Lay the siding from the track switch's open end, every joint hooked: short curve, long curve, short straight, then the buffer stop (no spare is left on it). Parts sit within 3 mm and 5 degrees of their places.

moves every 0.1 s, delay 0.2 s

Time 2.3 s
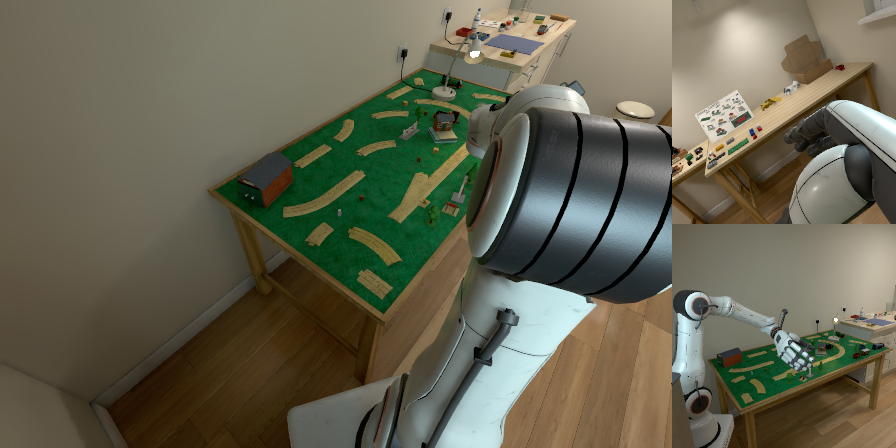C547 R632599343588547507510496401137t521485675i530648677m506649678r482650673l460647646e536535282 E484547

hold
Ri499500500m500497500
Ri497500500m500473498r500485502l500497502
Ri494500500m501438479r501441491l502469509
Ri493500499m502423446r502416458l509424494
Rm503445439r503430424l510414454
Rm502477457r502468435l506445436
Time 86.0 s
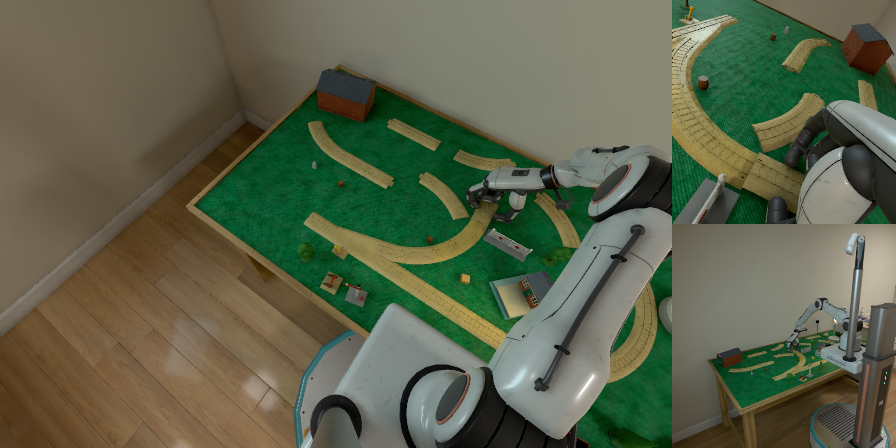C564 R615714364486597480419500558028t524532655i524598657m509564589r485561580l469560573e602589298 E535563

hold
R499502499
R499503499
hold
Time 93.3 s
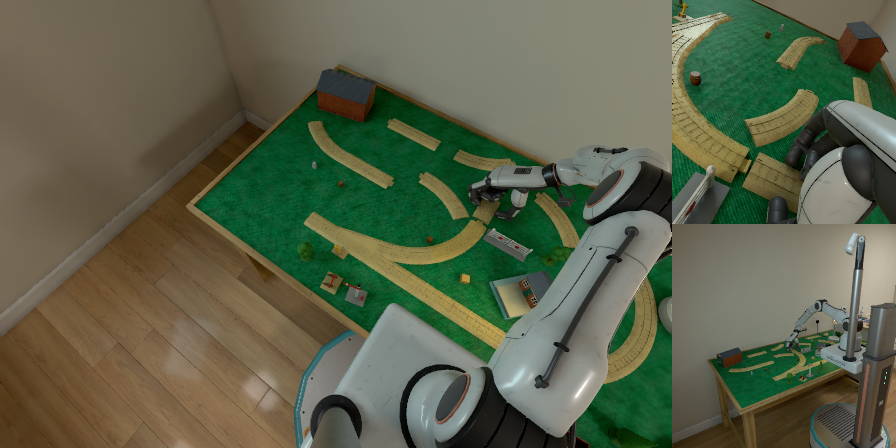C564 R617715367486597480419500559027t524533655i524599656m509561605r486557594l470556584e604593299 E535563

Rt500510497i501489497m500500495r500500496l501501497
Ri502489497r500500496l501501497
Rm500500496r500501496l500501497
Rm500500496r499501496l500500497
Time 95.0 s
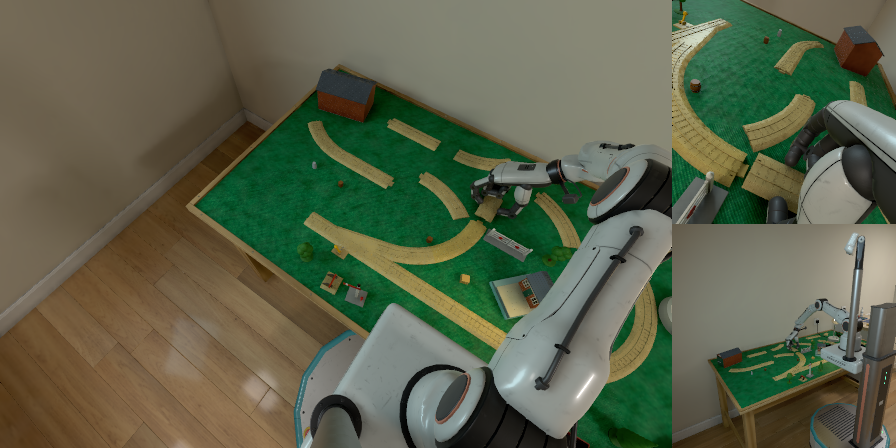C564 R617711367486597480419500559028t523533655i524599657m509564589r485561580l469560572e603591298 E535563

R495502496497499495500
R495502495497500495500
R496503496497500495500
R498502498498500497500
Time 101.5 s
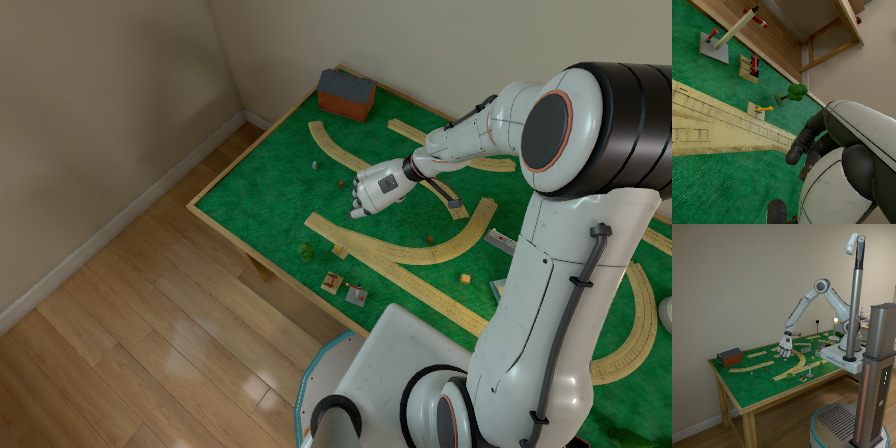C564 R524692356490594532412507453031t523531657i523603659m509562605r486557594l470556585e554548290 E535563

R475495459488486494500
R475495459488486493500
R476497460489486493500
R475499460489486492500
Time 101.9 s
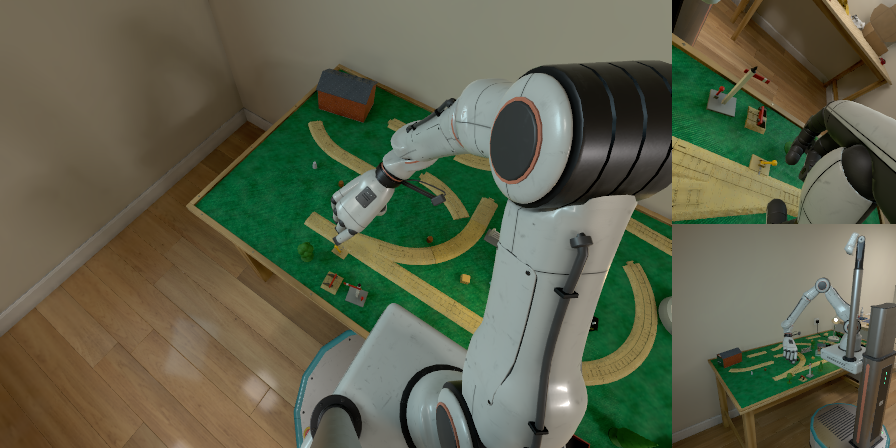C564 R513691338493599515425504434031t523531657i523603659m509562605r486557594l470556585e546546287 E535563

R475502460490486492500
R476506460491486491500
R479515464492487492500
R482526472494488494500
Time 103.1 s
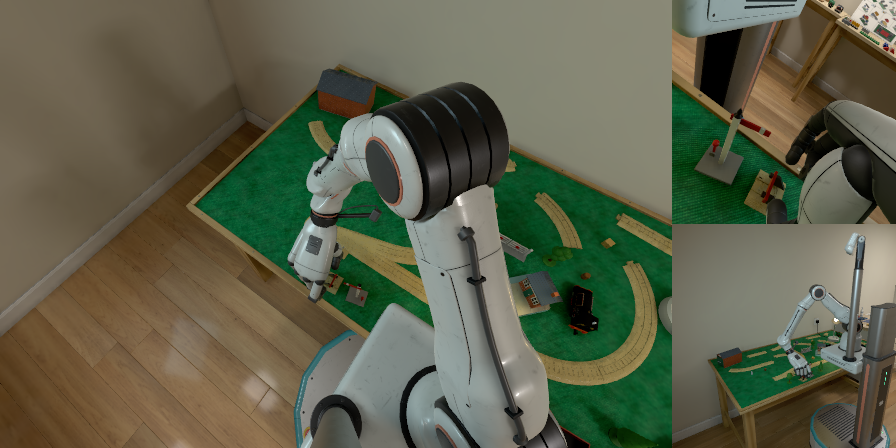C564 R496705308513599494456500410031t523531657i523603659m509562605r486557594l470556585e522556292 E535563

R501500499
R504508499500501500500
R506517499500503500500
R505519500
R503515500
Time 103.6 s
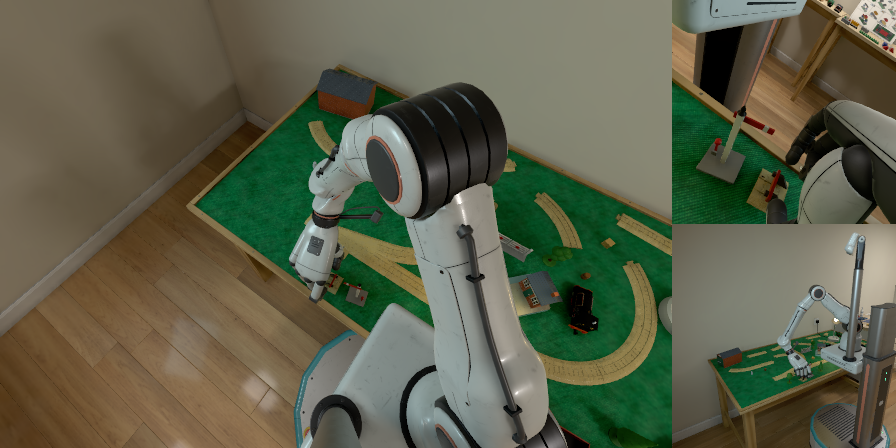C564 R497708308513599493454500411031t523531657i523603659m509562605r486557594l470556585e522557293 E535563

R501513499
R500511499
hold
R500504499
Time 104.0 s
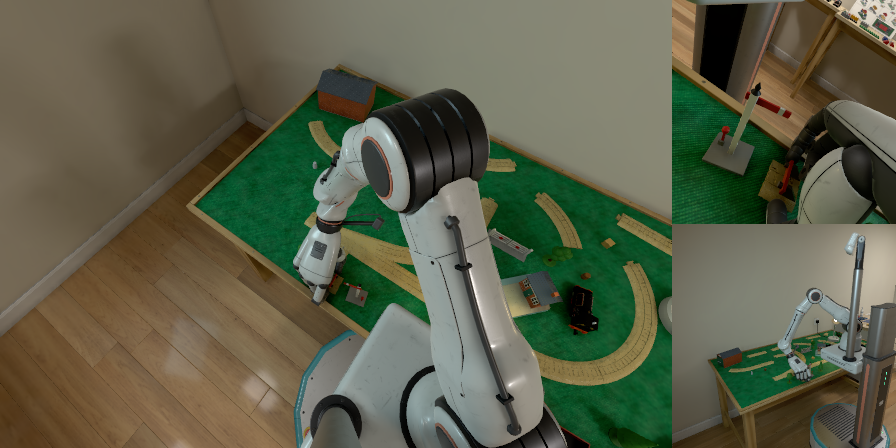C564 R498715308513599493453500412031t523531656i523602658m509562605r486557594l470556585e522562297 E535563

Rt499500501
hold
Rt499503499i500497499
Rt500505498i500495498
Rt500505499
Ri501496500
Rt499501501i500498499l501500499
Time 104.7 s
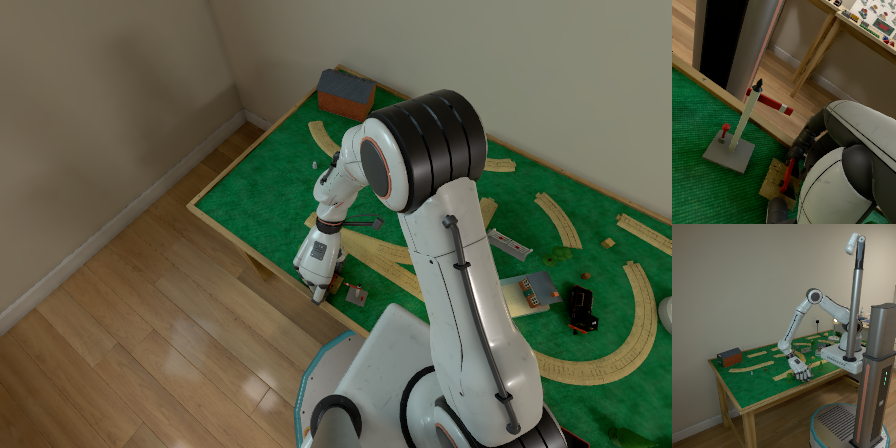C564 R498715309513599493453500412027t524532655i523599656m509562605r486557594l470556585e521563298 E535563

R501502499t500504500i501495498m500500497r500501497l501500497
R501502499t500508499i501491497m500500495r500500496l501500496
Rt500509499r500500496
Rt501510497i502489497m500500495r500500496l501501496
Rm500500496r500500496
Rm500500496r500501496l501501497
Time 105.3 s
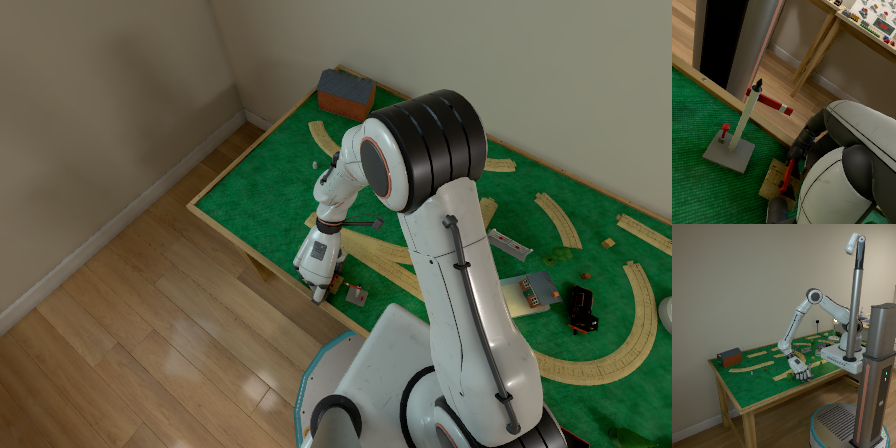C564 R498715309513599493453500412027t524533655i523599656m509562600r486557590l470556581e521563298 E535563

Rt500510497m500500496r500501496l500501497
Rm500500496r500501496l500501497
Rm500500496r500501496l500501497
R501499498m500500496r500501496l500501497
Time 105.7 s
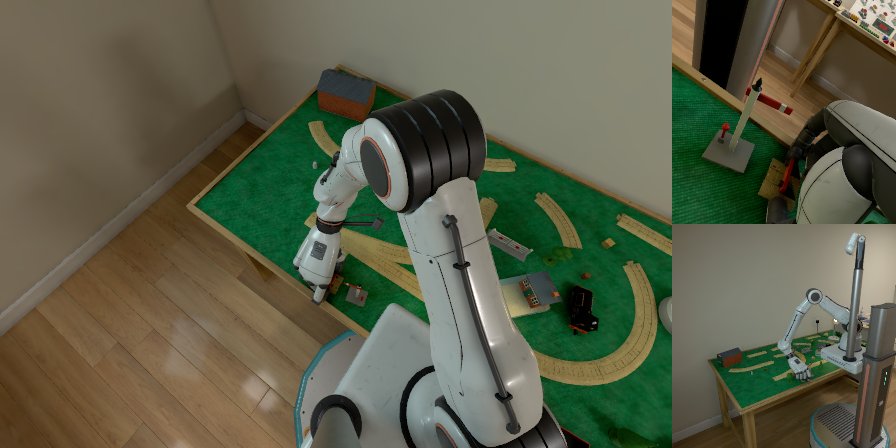C564 R498715309513599493453500412027t524532655i524599657m509562595r486558585l470558577e521563298 E535563

R501497498
R501494499m500502498r499502498l500501498
R501492500
R501491499
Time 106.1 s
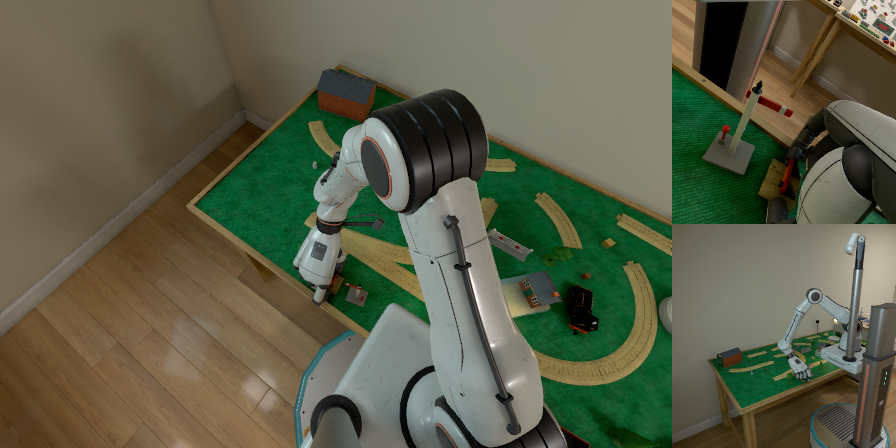C564 R498714308513599493453500412027t524532655i524599657m509562590r486559580l469559573e522562297 E535563

R500489499
R500477500
R503467503
R511466514500503500500
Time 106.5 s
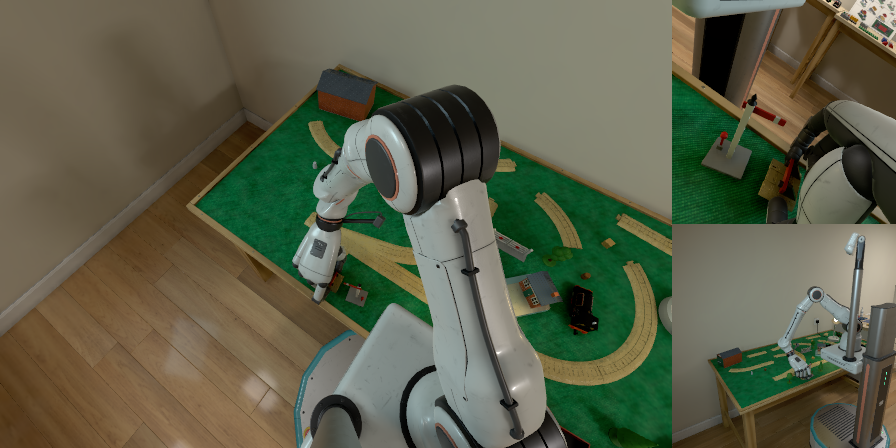C564 R498710308513599493453500412028t524532655i524599657m509564589r486560580l469559572e522560295 E535563

R521475525500506500500
R530485534500509500500
R536494536499510500500
R540498536499512500500
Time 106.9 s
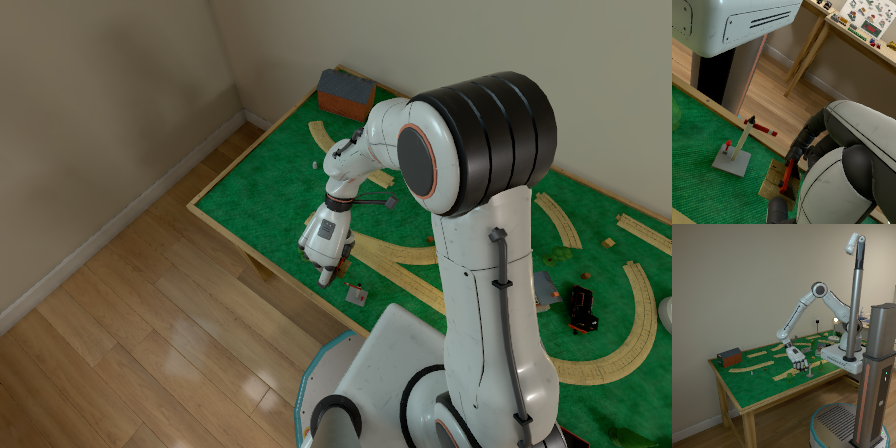C564 R504697316512599493448500415028t524532655i524599657m509564589r486560580l469559572e529553291 E535563

R543499534500513499500
R545499531501515499500
R545500528501516499500
R547501526501516499500
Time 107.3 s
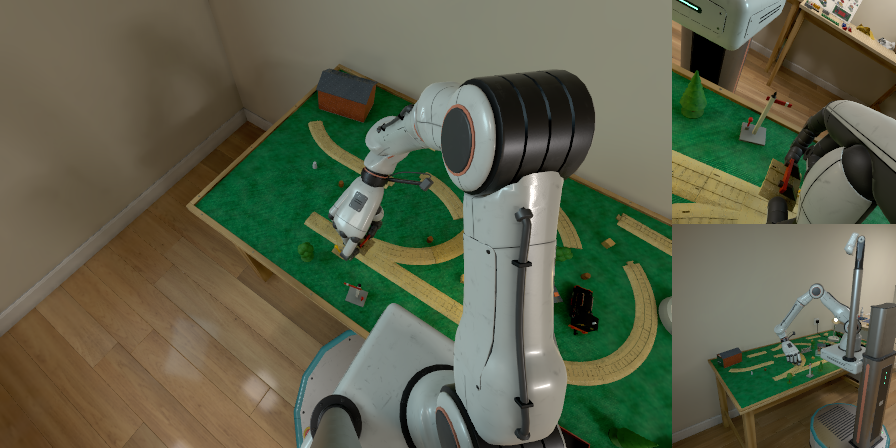C564 R521696331510599490433499426028t524532655i524599657m509564589r486560580l469559572e540556297 E535563

R548501524500517499500
R549500522500518499500
R549500521501518499500
R548500521501518499500
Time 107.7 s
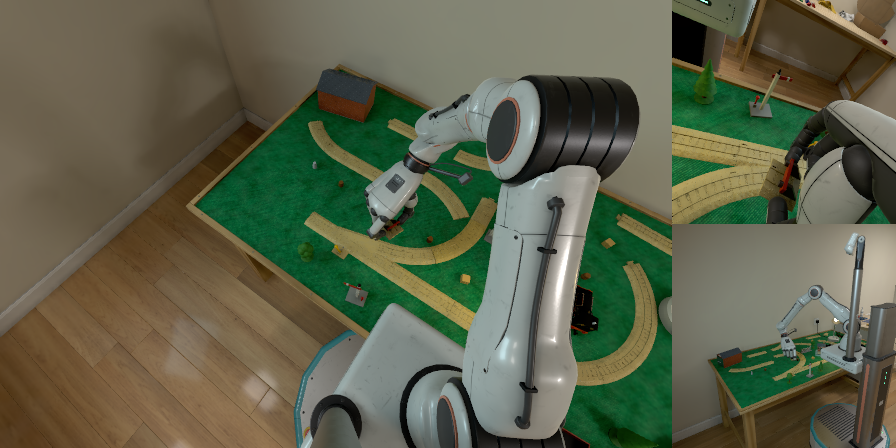C564 R541696343507599487416499446028t524532655i524599657m509564589r486560580l469559572e554559301 E535563

R549500522501518499500
R549501521501518499500
R548501521501518499500
R547500521501517499500
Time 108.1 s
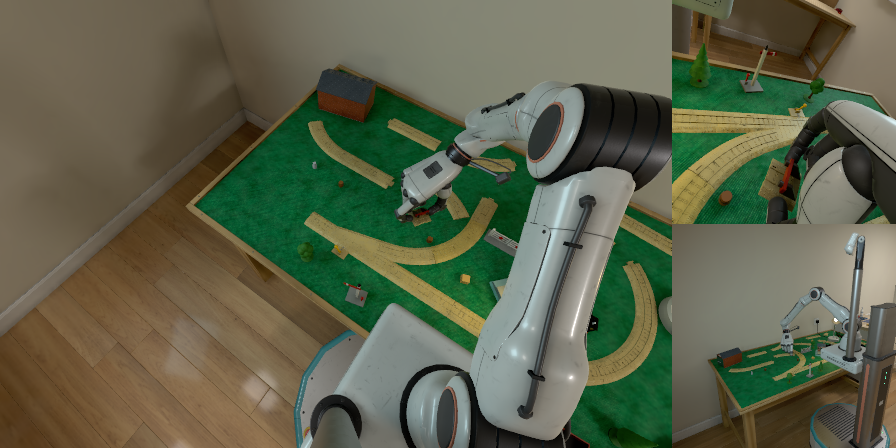C564 R561697352503599486404499471028t524532655i524599657m509564589r486560580l469559572e568564302 E535563

R549500521500518499500
R548500521500518499500
R548500521501518499500
R548500521501518499500
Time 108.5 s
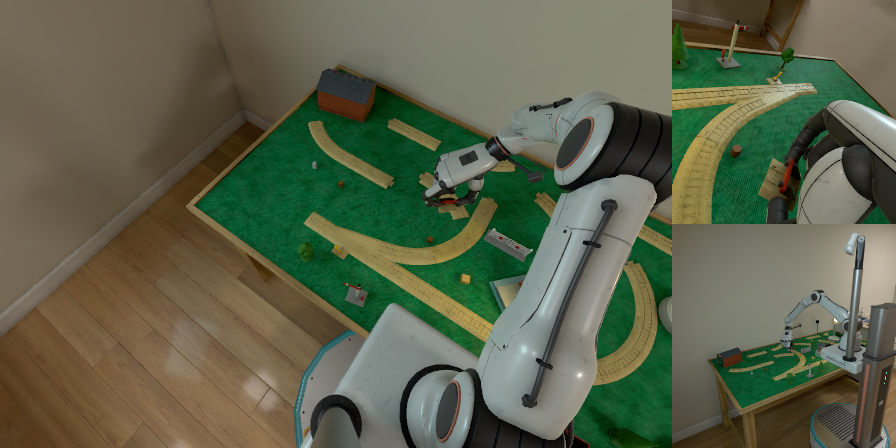C564 R582697362499599484400499498028t524532655i524599657m509564589r486560580l469559572e580571303 E535563

R548500521501518499500
R548501521501518499500
R548503521501518498500
R547506521501517498500
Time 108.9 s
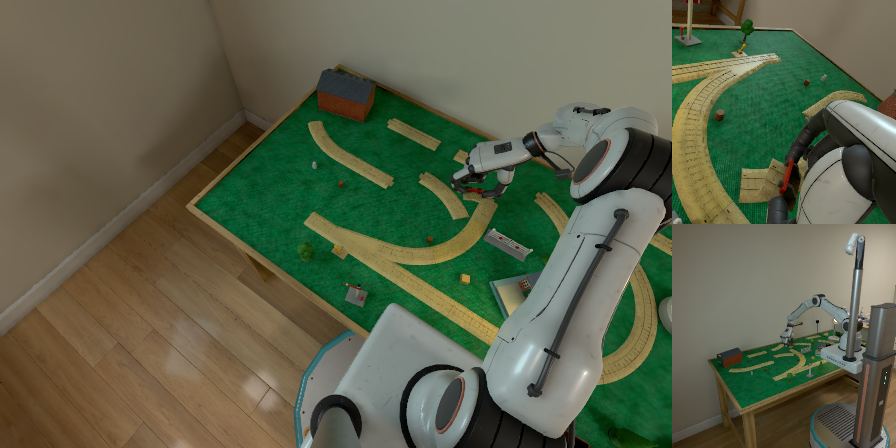C564 R603697372495599485403499525028t524532655i524599657m509564589r486560580l469559572e591580302 E535563

R545510521501517499500
R539519518501515499500
R531527513501512499500
R516527507
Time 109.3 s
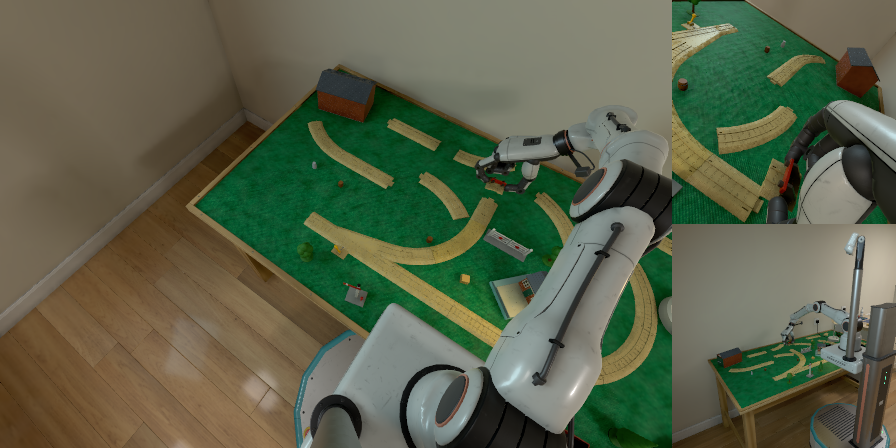C564 R623701381491599486413499549028t524532655i524599657m509564589r486560580l469559572e601595302 E535563

R505521503
R499511502
hold
R499499499501500499500
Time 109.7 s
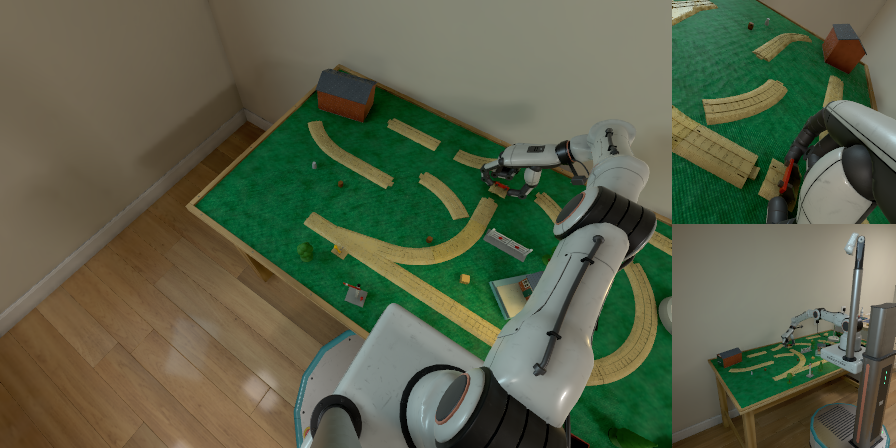C564 R629711383490599487417499556028t524532655i524599657m509564589r486560580l469559572e605612302 E535563

R500499499
R499499499500501499500
R496501498499502498500
R492502497498502496500
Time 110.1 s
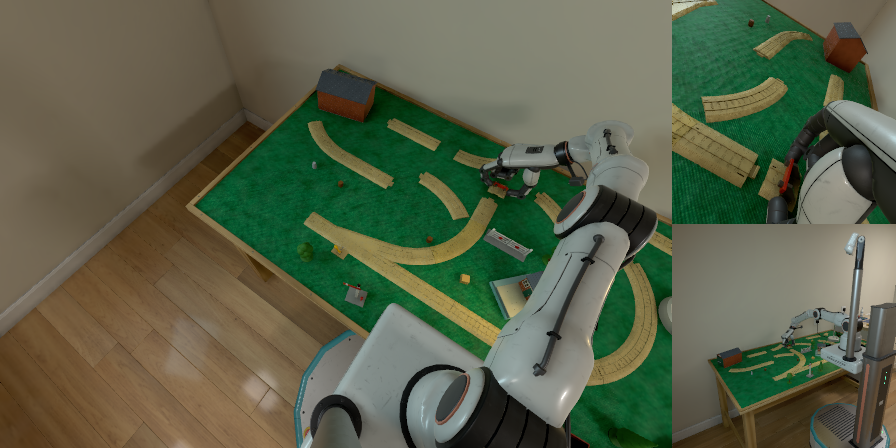C564 R629711384491599488417500556028t524532655i524599657m509564589r486560580l469559572e605611302 E535563

R492503495497501494500
R493503494497500494500
R495503495497500495500
R497502497497500495500
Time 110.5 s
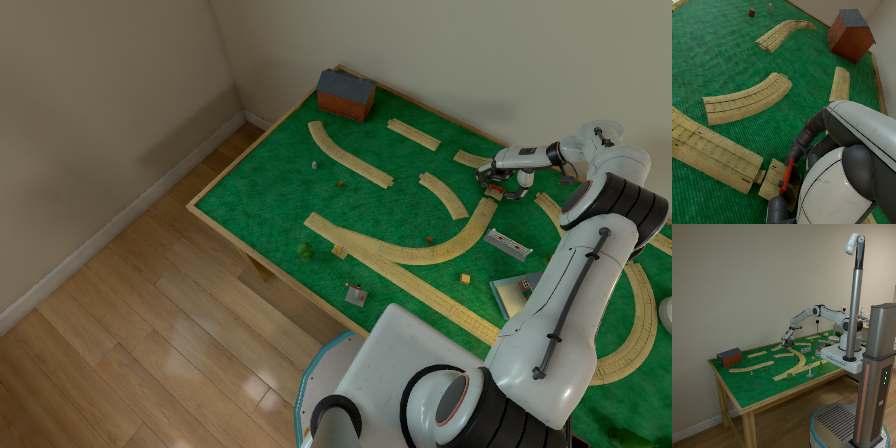C564 R626713382497599484419507558028t524532655i524599657m509564589r486560580l469559572e603604302 E535563

R498501498
R499500498
R501500497
R502500497
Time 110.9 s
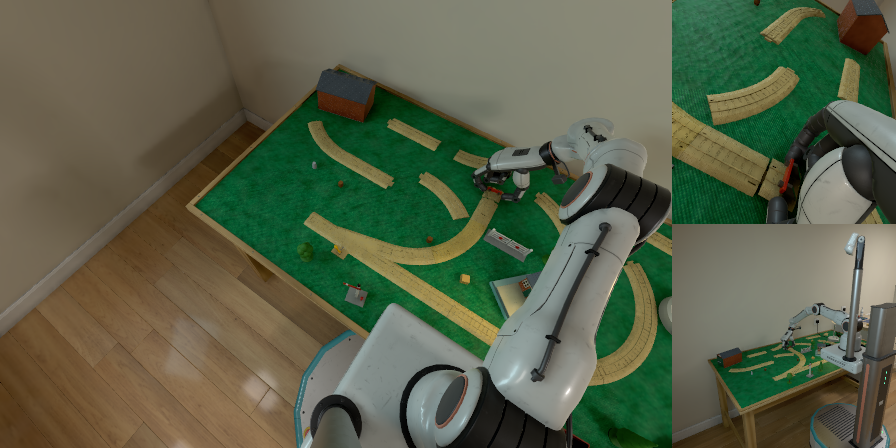C564 R625714381503598481419514558028t524532655i524599657m509564589r486560580l469559572e600600303 E535563

R501500496502500503500
R501500496503500506500
R501500497504500507500
R500499498505500507500
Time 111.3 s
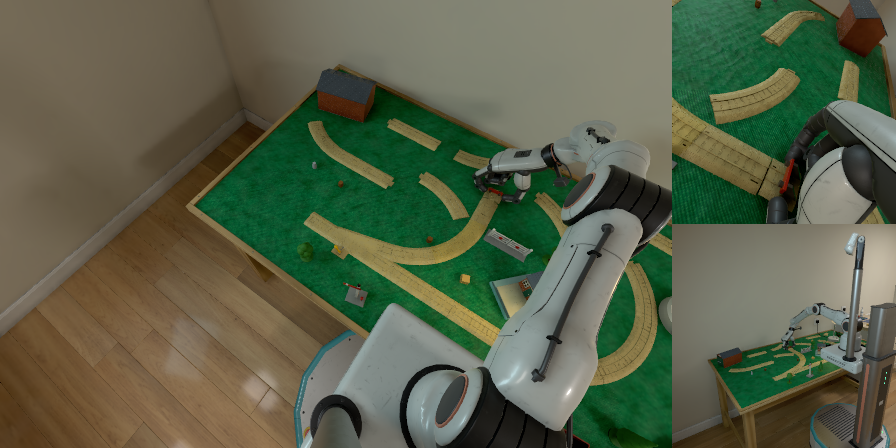C564 R626715380500598483419510558028t524532655i524599657m509564589r486560580l469559572e601600303 E535563

R499499498504500505500
R499500498
hold
R499500499
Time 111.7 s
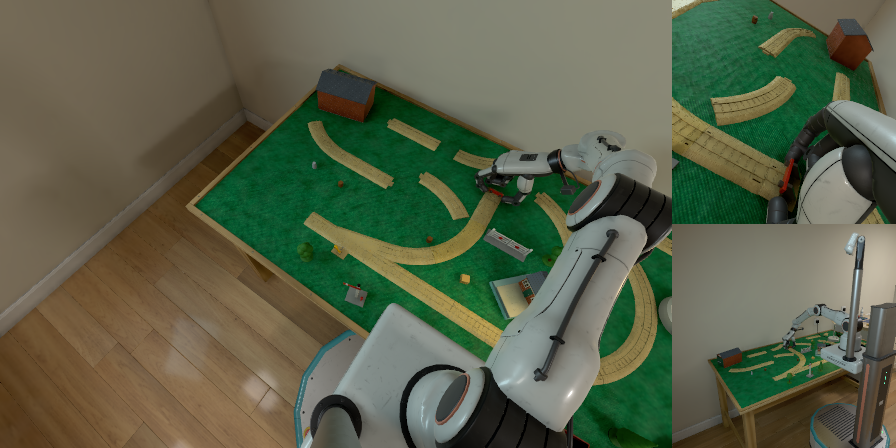C564 R625715380492599488418500558028t524532655i524599657m509564589r486560580l469559572e604602301 E535563

R499501499
hold
hold
R500501499
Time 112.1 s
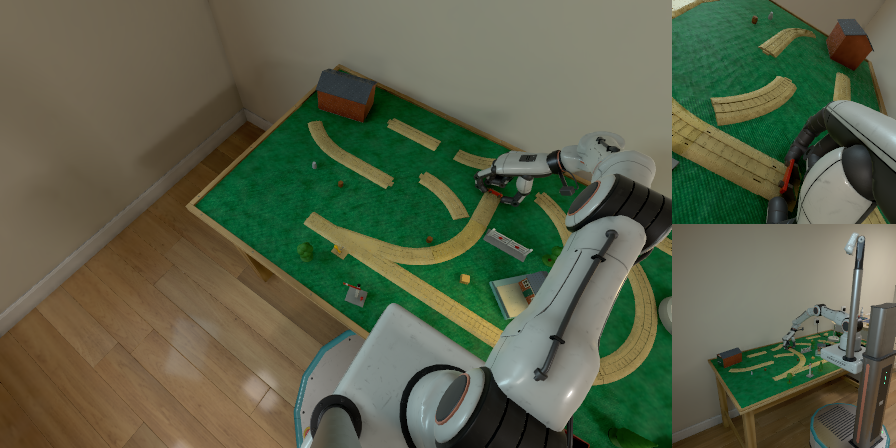C564 R625715380492599488418500558028t524532655i524598657m509564589r486560580l469559572e604603301 E535563

R499501499500499500500
R499501499500498500500
R500500500500500500500
R501500500
R502500500500501500500
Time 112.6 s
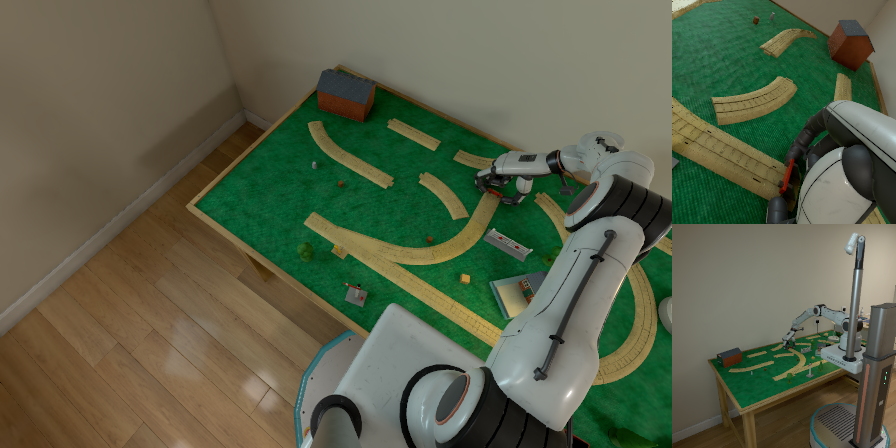C564 R625715380492599488418500557028t524532655i524598657m509564589r486560580l469559572e604604301 E535563

hold
hold
hold
Rt500505499i500495499
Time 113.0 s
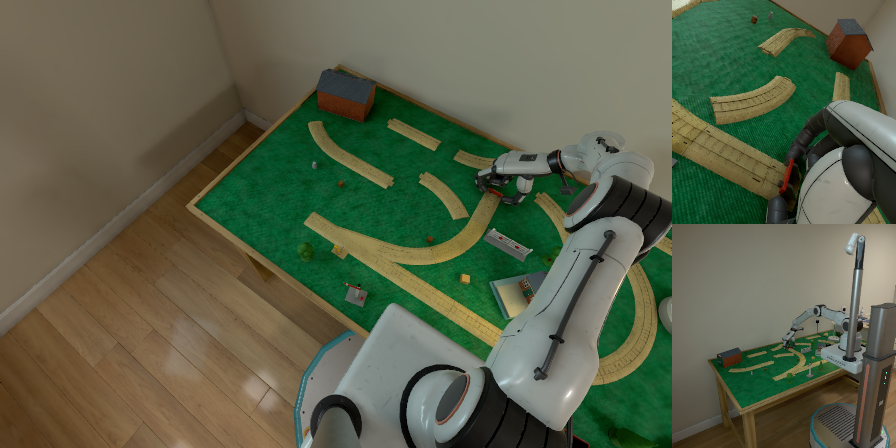C564 R625715380492599488418500558028t524532655i524598657m509564589r486560580l469559572e604604301 E535563

Rt501500500i500499500
Rt500499500i500501500
Rt500498500i500502500
R500500499t499497501i500503500
Rt497496503i499504501
Rt497496504i499504502
Rt497495504i499503502
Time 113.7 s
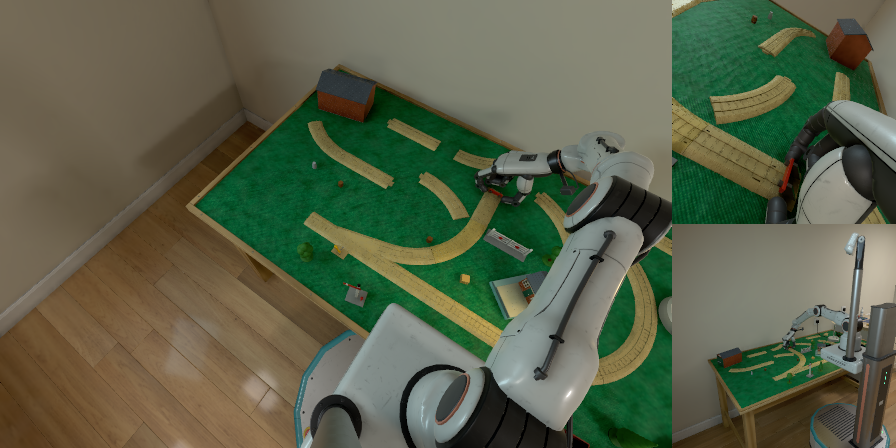C564 R626715380492599488418500558029t525531655i524599656m509564589r486560580l469559572e604604301 E535563

Rt497495503i500502502
Rt496494503i500502501
Rt496493503r501500500l499500500
hold
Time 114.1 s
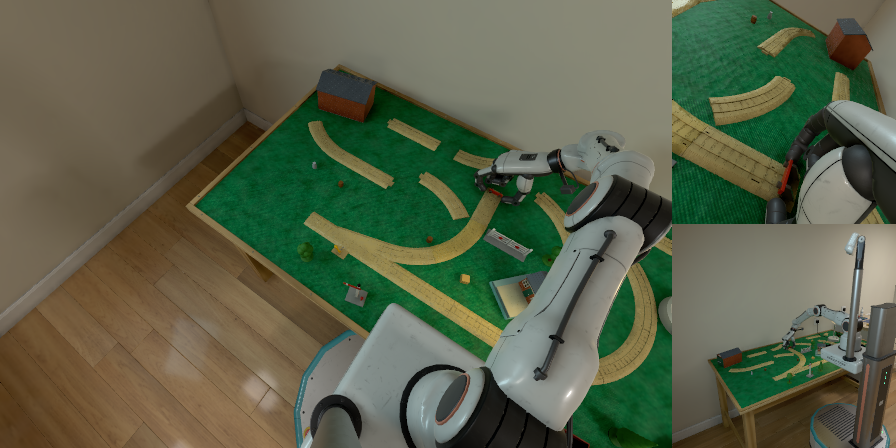C564 R626715381492599488418500558031t524531657i523603658m509564589r486560580l469559572e604604301 E535563

Rt496492503
Rt496492502
Rt496491502r499500500l501500500
R501498498t496487508i498505510m500499505r499499502l502498503
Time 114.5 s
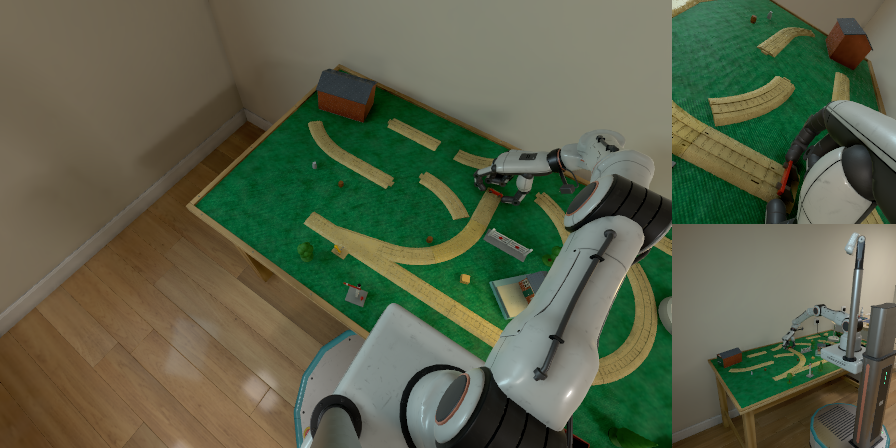C564 R625715381492599488419501558033t523530657i523604659m509564589r487560580l468559572e604603302 E535563

R501490498t493486512i498504513m500498510r499498509l501499505
R501485499t493489510i498504513m500497511l501499506
R500484499t496501503i498508509m500499509r500499505l500499503
R499481499t502507500i500503502m500500506r500500503l501497505
R499477498501500499500t504506501i500500498r500500503
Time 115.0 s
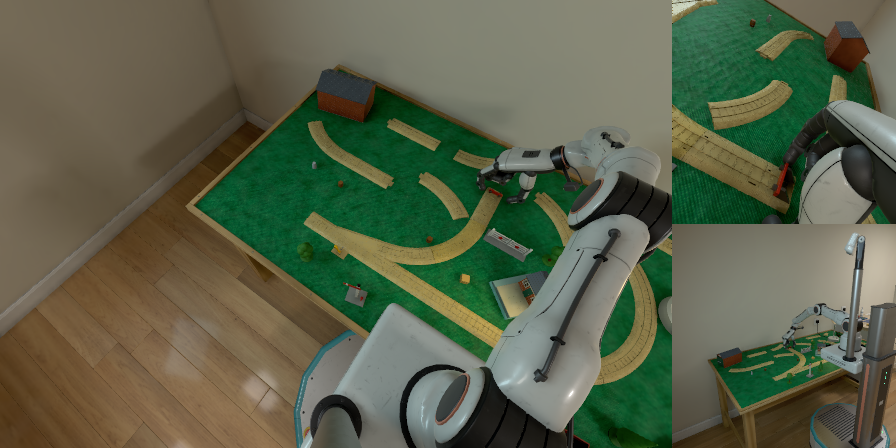C564 R626711381492599488418500558048t517516668i521608672m509562599r486558587l469558577e604601301 E535563

R499473496504500498500t505505501m500500502r500500503l501498504
R497470493509500495500t503502501i500499498r500500503l501500503
R495470491512501493500t502500501r500500503
R493473489514501492500
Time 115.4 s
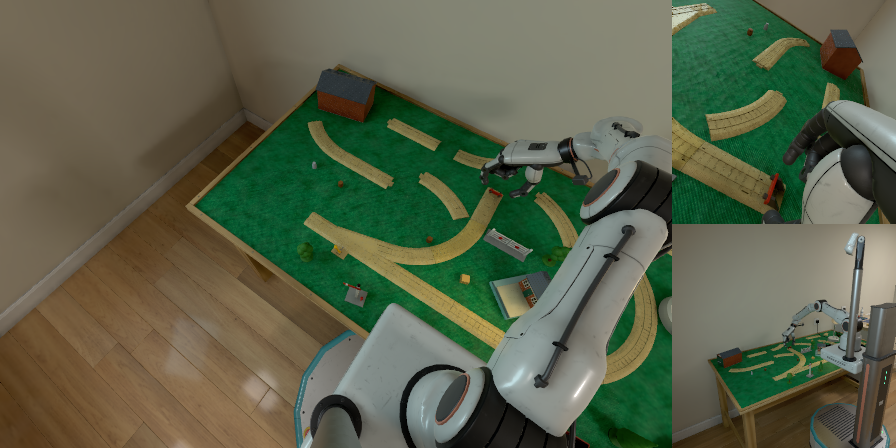C564 R625702380493599491418500558041t520524670i521610672m509562605r486558591l470555582e602591299 E535563

R494478488515500492500
R494482487515500492500
R494484487515500492500
R494486488516499492500
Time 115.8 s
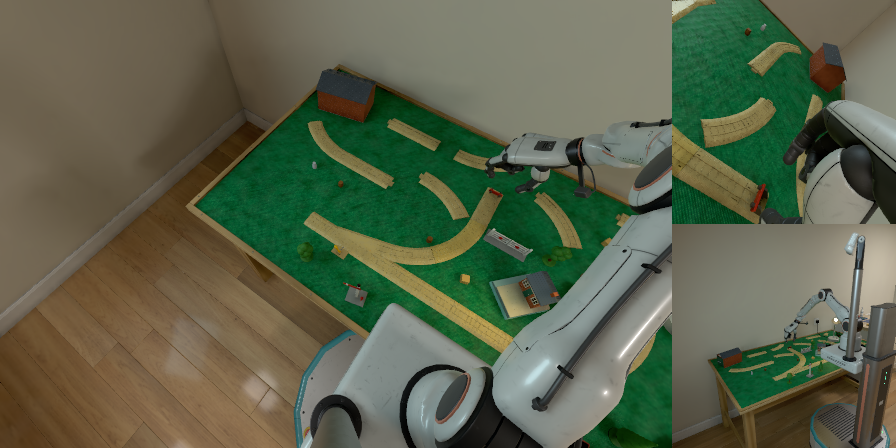C564 R624691378506599512419498559041t522524671i521609672m509562605r486558594l470555584e597567289 E535563

R494487488516499492500
R493488488515499492500
R494488488515499492500
R495488489515499493500
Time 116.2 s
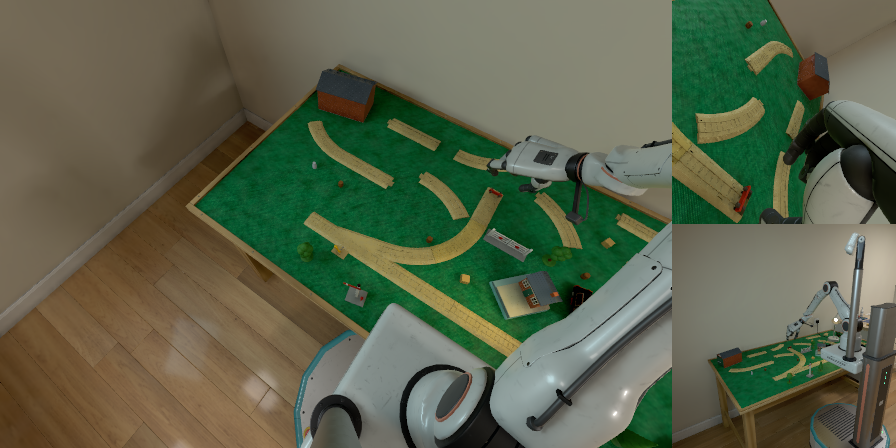C564 R622684374518592535419494558041t522524671i521609672m509562605r486558594l470555584e591553280 E535563

R495489490513499494500
R496492493509499495500
R498495496506499497500
R499498498
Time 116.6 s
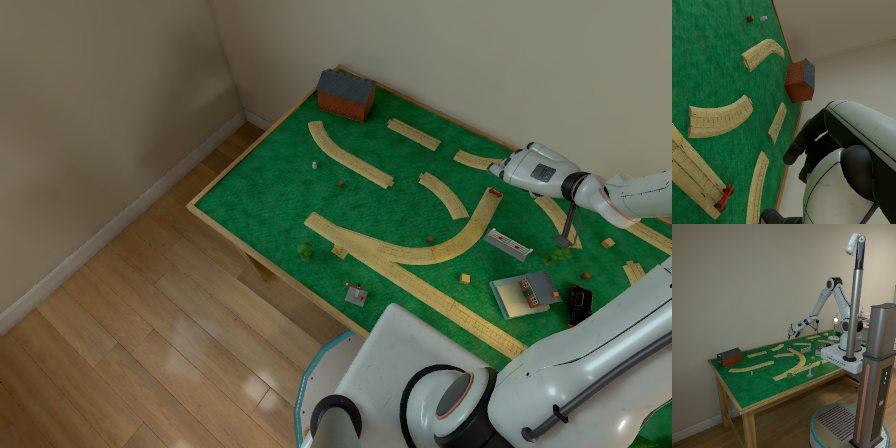C564 R620678370527580553417491556041t522524671i521609672m509562605r486558594l470555584e588547273 E535563

hold
R500499499500500500500
R500499499
hold
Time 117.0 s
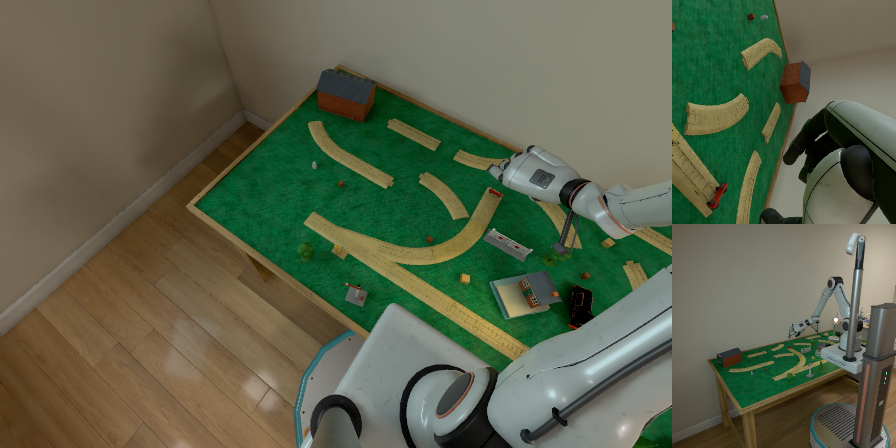C564 R620677369529576558417490555041t522524671i521609672m509562605r486558594l470555584e587546272 E535563

hold
hold
hold
hold
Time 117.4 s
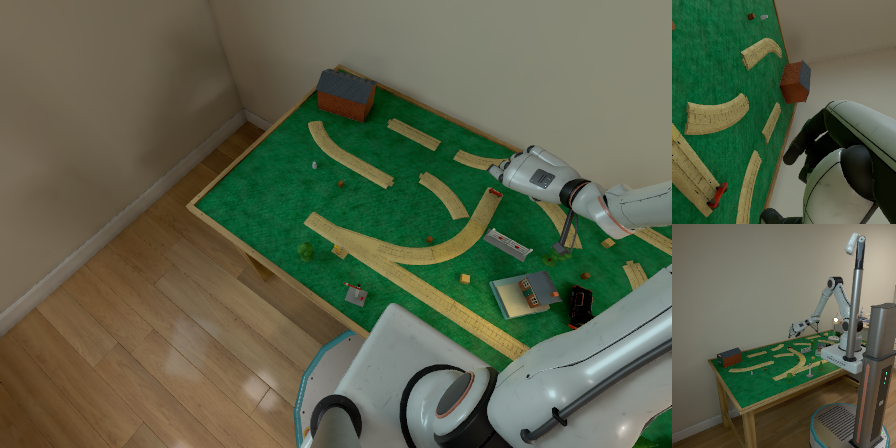C564 R620677369529576558417490555041t522524671i521609672m509562605r486558594l470555584e587546272 E535563

hold
hold
hold
hold
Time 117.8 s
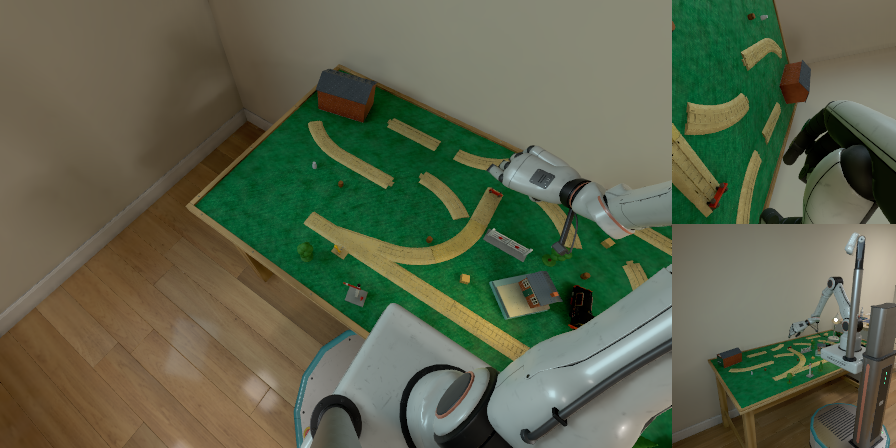C564 R620677369529576558417490555041t522524671i521609672m509562605r486558594l470555584e587546272 E535563

done
